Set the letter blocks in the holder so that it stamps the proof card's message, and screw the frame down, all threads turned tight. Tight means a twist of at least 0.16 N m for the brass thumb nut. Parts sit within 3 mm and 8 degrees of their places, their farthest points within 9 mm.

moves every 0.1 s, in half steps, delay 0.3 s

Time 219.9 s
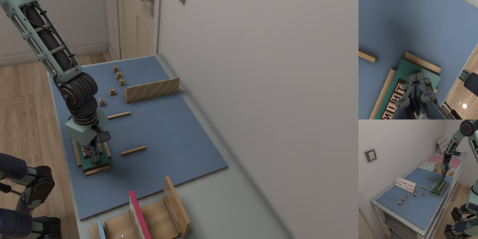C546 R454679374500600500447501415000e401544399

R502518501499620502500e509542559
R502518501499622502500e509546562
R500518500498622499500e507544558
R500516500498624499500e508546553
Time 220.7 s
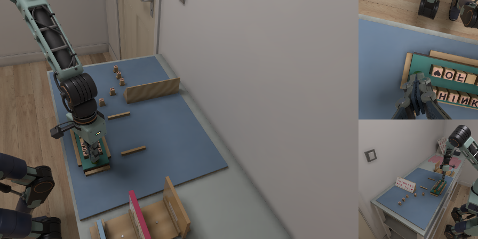C546 R454679374500600500429500571000e401556420

R502516501500620500500e508550539
R502516501500612500500e506546533
R502516501497570501500
R502516501499528502500
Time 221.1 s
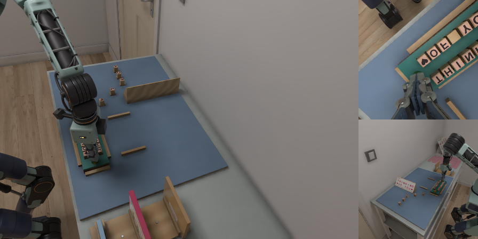C546 R454679374500600500511500599000e402565429

R502516501500506500500
hold
R502514501
R502504501
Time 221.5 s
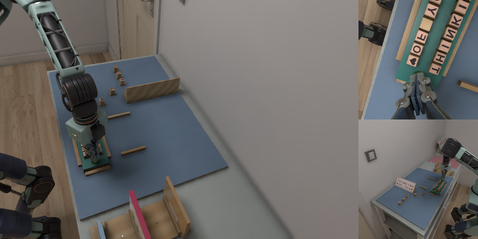C546 R454679374500600500551500586000e402571433

R502492501500494500500
R500490500500452500500
R500492500500406500500
R502496501500386500500e494460469
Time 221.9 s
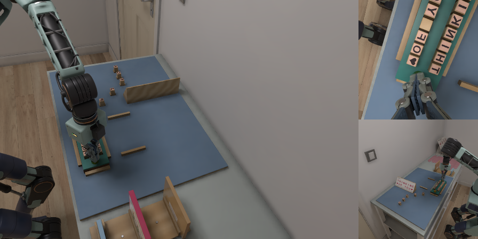C546 R454679374500600500550500586000e402571433

R502498501500382500500
R500500500500382500500
R500500500500380500500e497458457
R500502500500382500500
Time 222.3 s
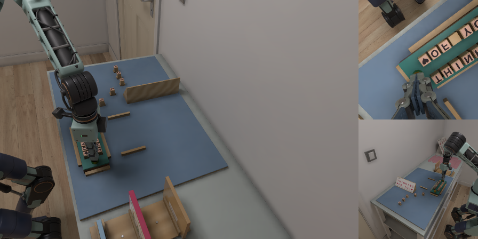C546 R454677374500600500484500599000e400564428

R500502500500384500500
R500500500502382501500e498466453
R500500500502380501500
R500500500500384500500
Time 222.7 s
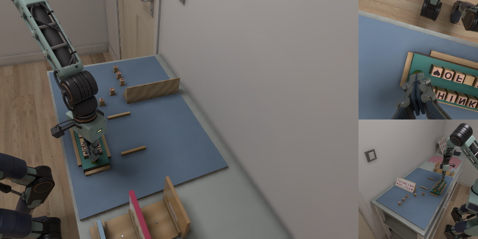C546 R454678374500600500413500549000e400555419

R500500500500384500500
R500500500500384500500e500478457
R500500500500382500500
R498500499502382501500
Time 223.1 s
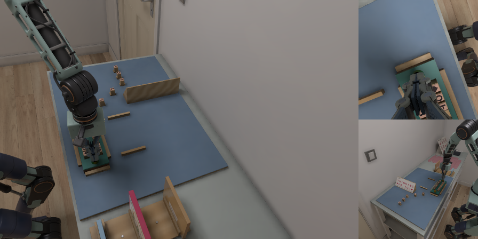C546 R454677374500600500407500462000e399547408

R500500500502382501500
R500502500500380500500
R500502500500382500500e501490469
R500500500500384500500
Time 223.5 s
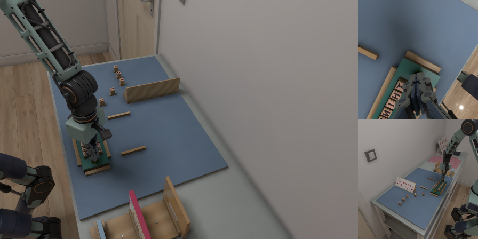C546 R454677374500600500472500404000e399543397

R500500500500382500500
R500500500500382500500
R500500500501382503500
R500500500501384503500
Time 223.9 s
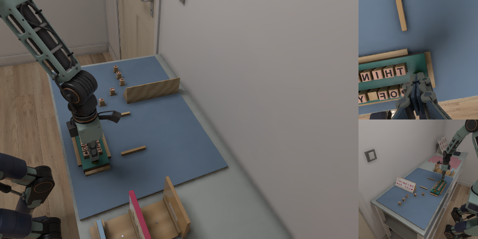C546 R454678374500600500557500418000e400540389

R500500500500382500500
R499500502501384498500e500496476
R499502502502382501500
R500504500502382501500
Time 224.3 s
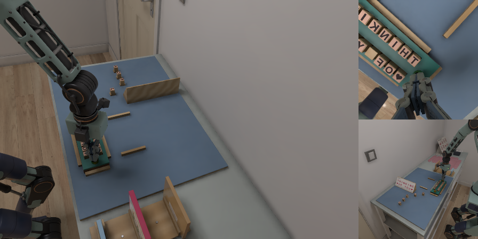C546 R454677374499600500600501494000e400539382

R499508497500392500500
R498514499500432500500
R499520502500484500500
R500518500500546500500
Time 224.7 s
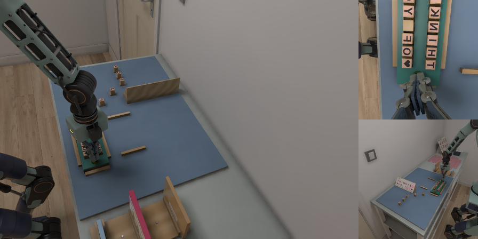C546 R454678374500600500568500574000e401538376

R500520500500596500500e510510531
R500520500500618500500
R500520500499622502500
R500520500499620502500
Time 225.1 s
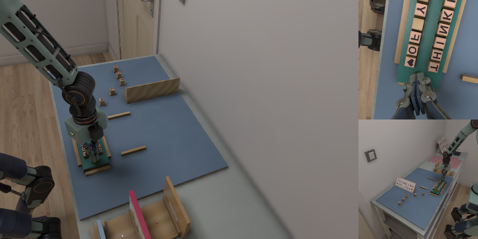C546 R454679374500600500570500571000e401538374

R500518500499622502500
R500518500499624502500
R500518500499622502500e510516546
R500518500499620502500e511518548
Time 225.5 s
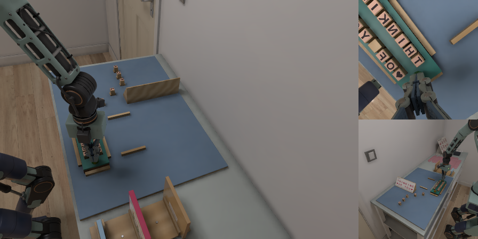C546 R454679374500600500599500490000e401539381

R498518499499622502500e510518546
R498518499500624500500e510518546
R498518499499620502500e510520546
R498518499499622502500e511524548
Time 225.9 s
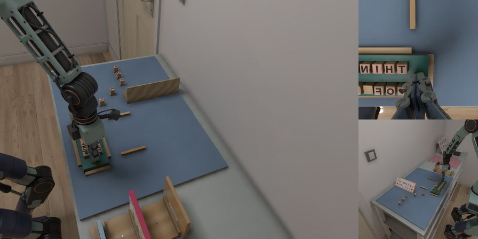C546 R454679374500600501553500415000e401541389

R497518501499622502500
R497518501500622500500
R497518501500622500500
R499518502499620502500
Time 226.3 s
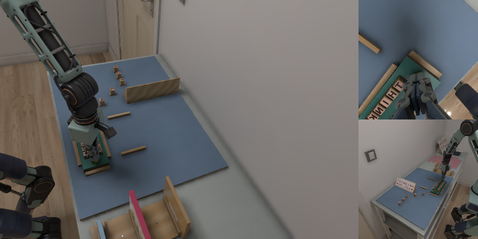C546 R454679374500600500467501406000e401544398

R499518502499620502500e510540560
R499518502498622499500e507542560
R499518502500620500500e508542556
R499516502500622500500
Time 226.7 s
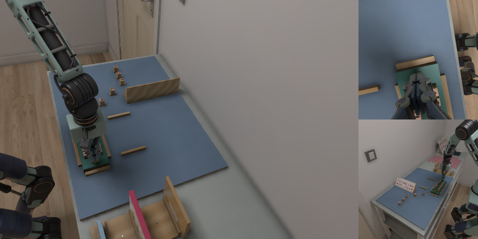C546 R454679374500600500406500467000e401548408

R501516503499622502500
R501516503498620499500
R501516503498622499500e506550548
R501516503500622500500e508554546
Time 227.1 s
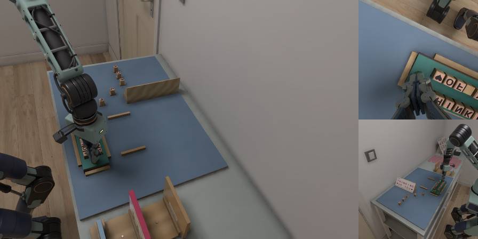C546 R454679374500600500415500553000e401556419

R501516503500620500500e506552541
R503516502498622499500e506552538
R502516504500614500500e506546533
R504516505500572500500
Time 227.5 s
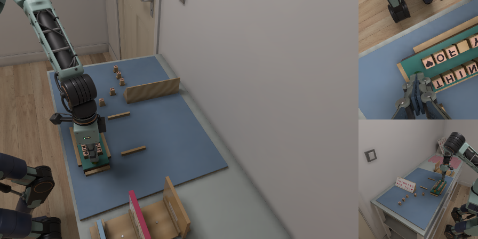C546 R454679374500600500488500599000e402564428

hold
R503516502500508500500
hold
hold
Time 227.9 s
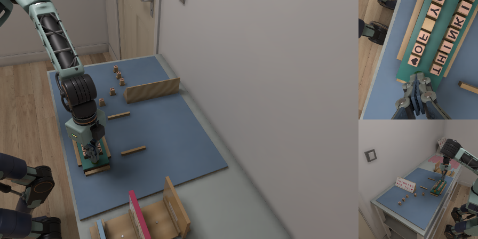C546 R453679374500600500550500587000e402572434

R503504502
R502494504500494500500
R498486503500458500500
R494482501500420500500
